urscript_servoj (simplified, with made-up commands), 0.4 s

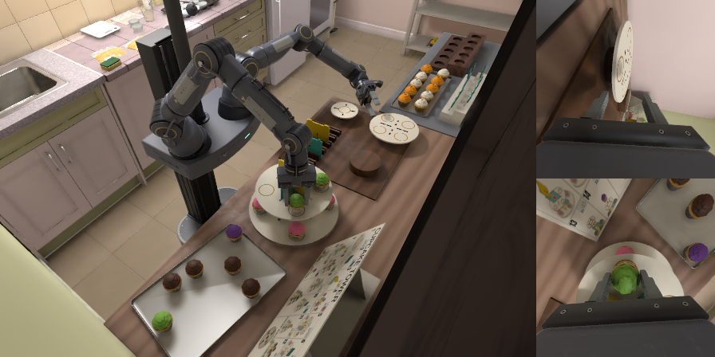R joints -34 49 -40 81 2 54 56, 569 -178 159, 11 -13 -99, -79 -61 0, 51. L joints 76 69 46 58 26 65 -30, 538 508 76, 73 -65 -21, 16 -14 98, 61. Torso joints 590. Base. Camera 920 -751 988, -42 53 -73, 81 58 -4
right: servoj([-0.5861, 0.8595, -0.7013, 1.4066, 0.0281, 0.9401, 0.9794])
right: rq_move(138)
left: servoj([1.3304, 1.2078, 0.8018, 1.0103, 0.4459, 1.1400, -0.5188])
left: rq_move(113)
set_torso([0.590])
set_base([0.000, 0.000, 0.0000])

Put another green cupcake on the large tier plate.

right: servoj([-0.5764, 0.8752, -0.6959, 1.4117, 0.0322, 0.9192, 0.9787])
right: rq_move(96)
set_base([0.000, 0.000, 0.0001])
